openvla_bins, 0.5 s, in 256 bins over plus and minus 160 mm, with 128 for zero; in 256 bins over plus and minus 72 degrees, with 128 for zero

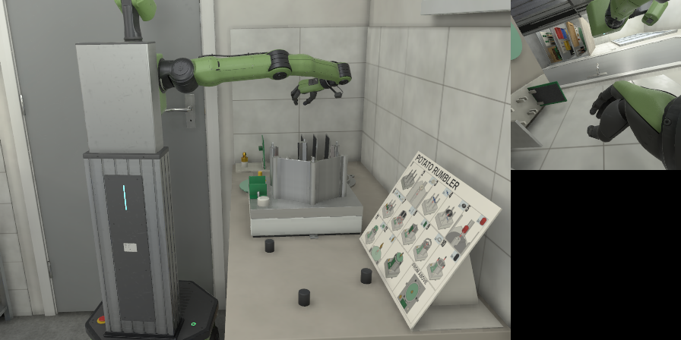R 191 -286 1947, -22 49 84, -97 -18 -15, 21, tips 15 29 124, 24 65 125, 7 65 125, -10 40 66. Base. Camera 1360, -2 -95 -30

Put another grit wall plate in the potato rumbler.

138 137 136 127 134 124 57 128 128 128 128 128 128 128 128 128 128 128 128 128 128 128
